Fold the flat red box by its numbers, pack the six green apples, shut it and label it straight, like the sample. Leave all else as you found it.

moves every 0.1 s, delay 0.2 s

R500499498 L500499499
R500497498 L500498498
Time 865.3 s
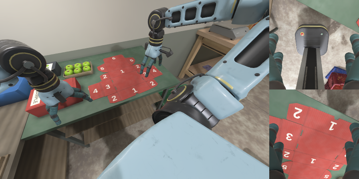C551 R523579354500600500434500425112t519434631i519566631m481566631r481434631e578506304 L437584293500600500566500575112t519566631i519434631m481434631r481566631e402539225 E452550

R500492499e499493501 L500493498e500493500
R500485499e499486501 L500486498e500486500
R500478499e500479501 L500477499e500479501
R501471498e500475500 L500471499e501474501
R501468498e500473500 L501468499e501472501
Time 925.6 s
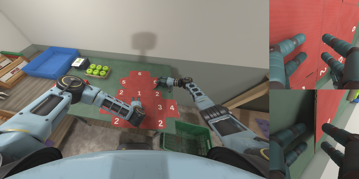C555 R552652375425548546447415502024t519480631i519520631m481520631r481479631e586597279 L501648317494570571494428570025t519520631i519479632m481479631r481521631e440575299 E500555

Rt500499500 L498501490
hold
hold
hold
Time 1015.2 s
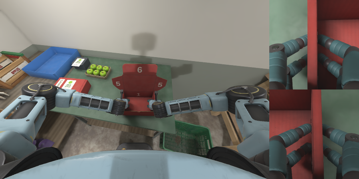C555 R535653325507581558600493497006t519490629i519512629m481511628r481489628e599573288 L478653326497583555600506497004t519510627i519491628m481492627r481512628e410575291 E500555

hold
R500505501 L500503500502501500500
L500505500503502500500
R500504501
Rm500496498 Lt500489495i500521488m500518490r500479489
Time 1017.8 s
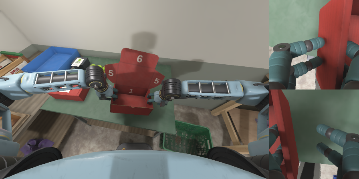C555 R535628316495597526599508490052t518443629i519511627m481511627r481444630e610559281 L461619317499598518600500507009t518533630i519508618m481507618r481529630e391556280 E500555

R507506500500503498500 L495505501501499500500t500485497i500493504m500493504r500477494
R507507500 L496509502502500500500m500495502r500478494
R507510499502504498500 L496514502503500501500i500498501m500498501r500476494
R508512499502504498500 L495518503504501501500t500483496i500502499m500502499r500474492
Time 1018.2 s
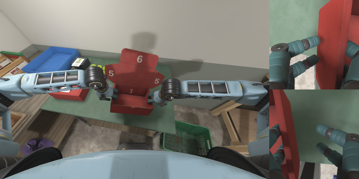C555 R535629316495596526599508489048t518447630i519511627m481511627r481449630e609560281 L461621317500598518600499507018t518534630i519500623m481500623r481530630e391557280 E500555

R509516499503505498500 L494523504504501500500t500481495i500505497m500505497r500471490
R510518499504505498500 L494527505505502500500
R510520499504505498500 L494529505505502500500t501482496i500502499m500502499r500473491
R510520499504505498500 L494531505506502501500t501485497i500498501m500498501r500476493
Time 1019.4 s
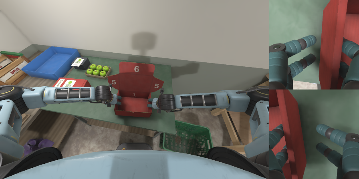C555 R536644316499592539598509482043t518452630i519511627m481511627r481456631e607568281 L464645322503595531600498499018t518533631i519499623m481499623r481531630e394568281 E500555

R511507501 L491507502t500482495i500500502m500500502r500472490
R511508501 L491506502t500488498i500492507m500492506r500480495
Lt500493499i500487508m500488507r500486497
Lt500495500i500486507m500486507r500490498
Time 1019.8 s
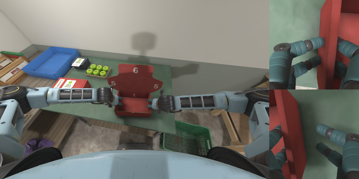C555 R536645317498592540598510483045t518450630i519511627m481511627r481455631e608569281 L465647323503595532600497499005t518528630i519506620m481505620r481526630e395568283 E500555

Lt500496500i500487505m500488505r500492499
Lt500496500i500490504m500490504r500493499
Lt500492499i500497501m500497501r500487498
Lt500484497i500507497m500507497r500477495
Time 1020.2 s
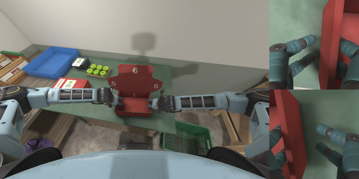C555 R536645317497592540598510483044t518451630i519511627m481511627r481456631e608569281 L464648323503595532600497499026t518534631i519492628m481491628r481532631e396569283 E500555

R508506499498502496500t500513500r500513499 L496501501t500475494i500519490m500519490r500465489
R503505500497500495500t500503500r500503500 L499501500501500501500t500477494i500516492m500516492r500467490
R497504500496498494500t500498500i500502500m500502500r500498500e487499513 L500500500501501501500t500487498i500505498m500505498r500480496
R490502500496496493500 L501498499502502501500t500503500i500492504m500492504r500501500
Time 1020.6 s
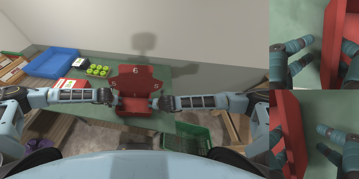C555 R536645317498592540598510483044t518451630i519511627m481511627r481456631e607569281 L465648323503595532600497499016t518532631i519499624m481499624r481530631e395569283 E500555

R484500500496495493500t500508502i500505503m500505503r500506501 L504497499t500506501i500492505m500492505r500506501
R481497500497495494500t500511502i500499502m500500502r500512501 L507497497502503500500t500508501i500492504m500492504r500509501
R483496500497495496500t500513501i500509502m500509502r500516500 L509497497t500505501i500489503m500489503
R488497499498496497500t500505500i500521502m500521502r500505500 L507498497501502500500t500510500i500472504m500473504r500511500
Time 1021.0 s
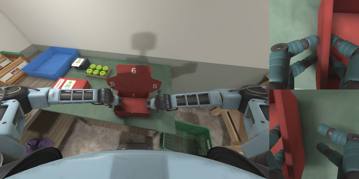C555 R533646317502593536599502487046t518452630i519514629m481514628r481455631e601569286 L465648323503594534600498497017t518530631i519497626m481496626r481527631e396569282 E500555

R493498499t500507500i500521502r500503500 L505498498t500506500i500473503m500473503r500506500
Lt500501500i500478502m500478502r500503500
Ri500507500 Li500488501m500488501
hold
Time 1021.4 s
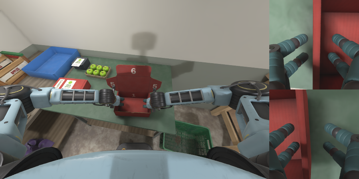C555 R529645317504594534600499491053t518462631i519531631m481531631r481464631e598569289 L468647322503594534600498495049t518538631i519474630m481473630r481536631e397569283 E500555

R500500499
Li500498500
hold
hold
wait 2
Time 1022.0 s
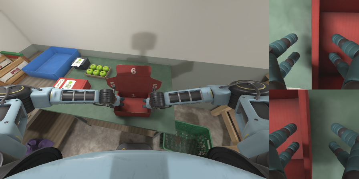C555 R528645317504594534600499491054t518464631i519535631m481535631r481464631e598569289 L468647322503594534600498495055t518536631i519465631m481465631r481535631e397569283 E500555

L499500499
R501499498
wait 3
R496481497496498501500 L500482494497500501500
R495464495493498502500t500498500i500502500m500502500r500498500 L500464489494500501500
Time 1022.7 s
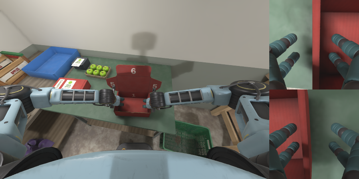C555 R529645317504594534600499491054t518464631i519535631m481535631r481464631e598569289 L467647322503594534600498495055t518536631i519465631m481465631r481535631e397569283 E500555

R507455495490500503500 L495449486491499502500
R523460495489503503500t500496500i500504500m500504500r500496500 L487446486490497501500t500499500i500501500m500501500r500499500
R541472498489507504500m500504500 L473450490491494500500t500495499i500507499m500507499r500493499
R553483500490510504500t500495500i500505500m500506500r500495500 L460456495493491499500t500499500i500501500m500501500r500499500
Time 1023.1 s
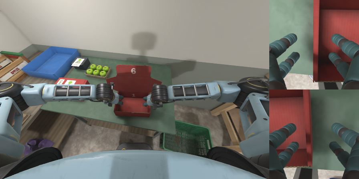C555 R531633315502597524600501491058t518463631i519537631m481537631r481463631e603563287 L466633318502596527600499496055t518536631i519465631m481465631r481535631e394563282 E500555

R560490501490512504500i500504500m500504500 L451461498494489499500t500492499i500512499m500512498r500488498
R559493502491512504500t500496500i500504500m500504500r500496500 L447463499494488499500t500499500i500501500m500501500r500499500
R549495501493510503500t500498500i500503500 L447464499495488498500i500499500m500499500r500501500
R536496501495507502500 L449466499495489498500i500496501m500495501
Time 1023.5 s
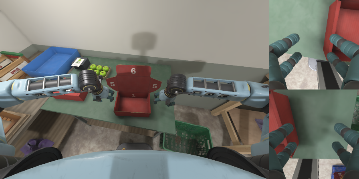C555 R549628315499599513598504479067t518458631i519541631m481542631r481458631e616558273 L451619317501598520600497508042t518530631i519472630m481473630r481528630e383556271 E500555

R521498500497504500500 L458473499496491499500
R510499500 L469480499497493500500
L482489500498496500500
hold
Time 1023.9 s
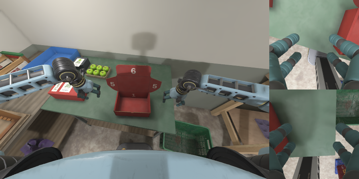C555 R558627316498600508596505473070t518457631i519543631m481543631r481457631e620557267 L436610317501599515598496519048t518532631i519468631m481468631r481532631e377552259 E500555

L498498499
hold
hold
hold
B501504496
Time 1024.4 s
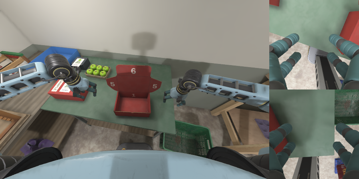C555 R559628316498600508596504473070t518457631i519543631m481543631r481457631e620557267 L434608317501599514598496520048t518532631i519468631m481468631r481532631e377552258 E500555

B505514482
B511528464
B516540450
B519547442
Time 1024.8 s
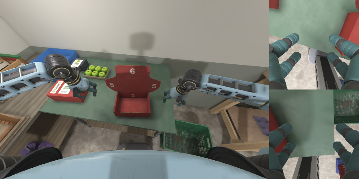C555 R558628317497600508596505473070t518457631i519543631m481543631r481457631e617557268 L433608318500599514598497520048t518532631i519468631m481468631r481532631e374552259 E500555

B520548439
B519544443
B515536455
B509523471
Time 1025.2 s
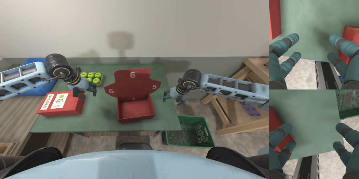C555 R559627316499600508596504473070t518457631i519543631m481543631r481457631e622557267 L435609317501599514598496520048t518532631i519468631m481468631r481532631e379552258 E500555

B503509488
hold
hold
hold
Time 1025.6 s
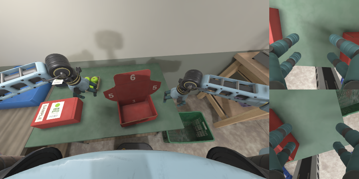C555 R559627316498600508596504473070t518457631i519543631m481543631r481457631e621557266 L435608317501599514598496520048t518532631i519468631m481468631r481532631e378552258 E500555

hold
L497501501
hold
hold
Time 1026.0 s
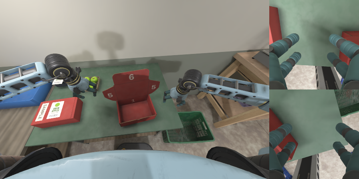C555 R559628316498600508596504473070t518457631i519543631m481543631r481457631e620557267 L434609317501599514598496520048t518532631i519468631m481468631r481532631e377552258 E500555

hold
hold
hold
hold
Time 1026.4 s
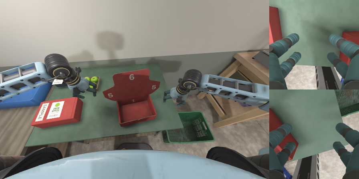C555 R559628316498600508596504473070t518457631i519543631m481543631r481457631e620557267 L434608317501599514598496520048t518532631i519468631m481468631r481532631e377552258 E500555

L488507510503501501500
L475514522505502501500t500501501
L462521533508502502500
L455525540509503503500t500501500
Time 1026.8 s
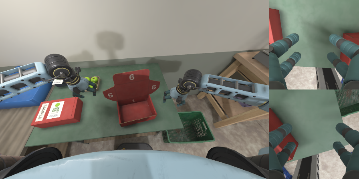C555 R559628316498600508596504473070t518457631i519543631m481543631r481457631e620557267 L431610320500599516598496519048t518532631i519468631m481468631r481532631e376553257 E500555

L451527544510503503500
L449528545511503503500i500499500m500499500r500501501
L449528545511503504500r500501500
L450529545512503504500
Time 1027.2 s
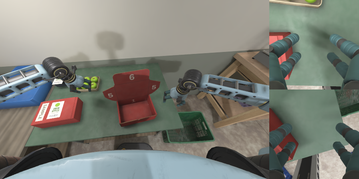C555 R559628316498600508596504473070t518457631i519543631m481543631r481457631e620557267 L415619335499597526599497516049t518533631i519468631m481468631r481532631e376555256 E500555

L453531544511503504500m500499500
L459533540509503503500
L472531531507502502500
L484527521
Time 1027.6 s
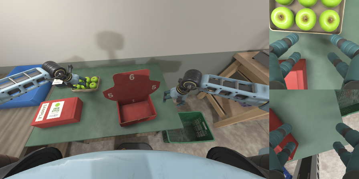C555 R559627316498600508596504473070t518457631i519543631m481543631r481457631e620557267 L399630350497593537599499512049t518533631i519467631m481467631r481533631e378558260 E500555

L494518511
hold
L500502500501500501500
hold
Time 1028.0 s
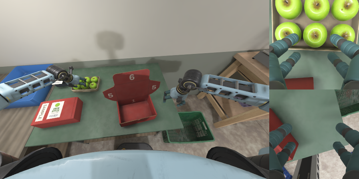C555 R559628316498600508596504473070t518457631i519543631m481543631r481457631e620557266 L395637356496592540599499511050t518533631i519467631m481467631r481533631e380561264 E500555

hold
hold
L500512507490500499500e514503524
L500523514482500498500
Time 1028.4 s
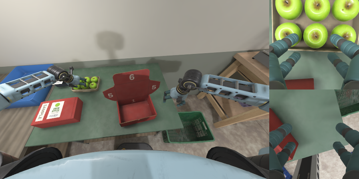C555 R559628316498600508596504473070t518457631i519543631m481543631r481457631e620557267 L395637356495591540599500511050t518533631i519467631m481467631r481533631e380561264 E500555

L501528515482500498500
L502526511487500499500
L501521506
L500515502t500495500i500505500m500505500r500495500
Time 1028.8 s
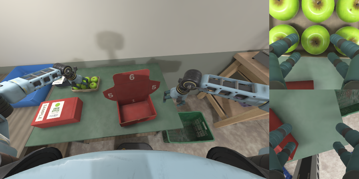C555 R559628316498600508596504473070t518457631i519543631m481543631r481457631e620557266 L395646360498597523599500511050t518533631i519467631m481467631r481533631e389564276 E500555

L500509500500500500500i500505500
Lt500500501i500505500m500505500
Lt500502500i500501500m500499500r500495500
Lt500498500i500503500m500503500r500498500
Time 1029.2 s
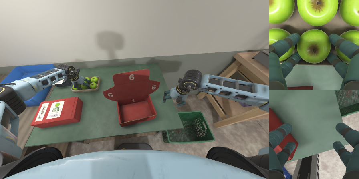C555 R559628316498600508596504473070t518457631i519543631m481543631r481457631e620557267 L395650361498598521599500511045t518531631i519470631m481469631r481530631e391567279 E500555

Lt500493499i500508499m500507499r500494499
Lt500490498i500514497m500514497r500488497
Lt500490498i500515496m500515497r500486497
hold
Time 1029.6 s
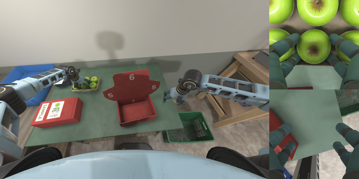C555 R559628316498600508596504473070t518457631i519543631m481543631r481457631e620557267 L395650361498598521599500511043t519530631i519471631m481471631r481528631e391567279 E500555

hold
Lr500488497
Lm500513497
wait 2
L500483496
L501464492
L505445489500500500500
L510437482499499501500
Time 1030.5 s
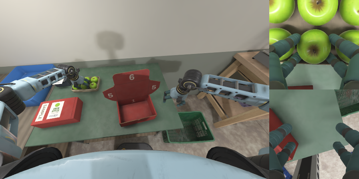C555 R559628316498600508596504473070t518457631i519543631m481543631r481457631e620557266 L395646360498598521599500511043t519530631i519471631m481471631r481527631e390564277 E500555

L523447467497498504500
L536463450495497506500
L546480437494496507500
L550489431493495508500
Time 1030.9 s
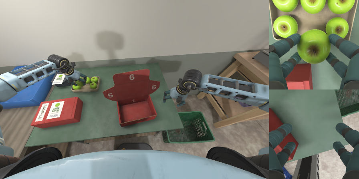C555 R559628316498600508596504473070t518457631i519543631m481543631r481457631e620557266 L401628351494598518599504513043t519530631i519471631m481471631r481527631e383557269 E500555

L551493429493495508500
L551495429493495508500e499497498
L551496429492496508500e503498506
L551496429492496508500
